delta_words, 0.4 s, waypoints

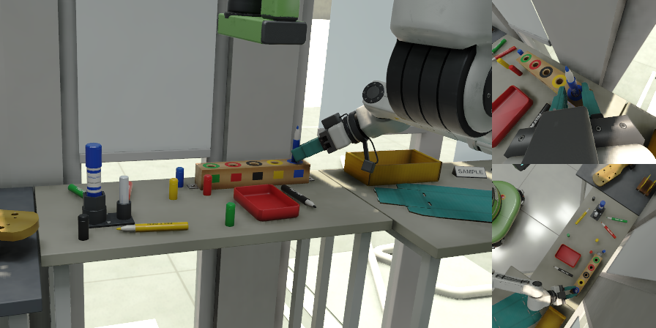R 148 349 1237, -77 54 34, 41 1 91, 30. Camera 420, 2 30 95, 100 -7 0

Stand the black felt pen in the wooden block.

R right 15 up 11 near 40 tipnear 5 cw 9 tipright 6 open 6
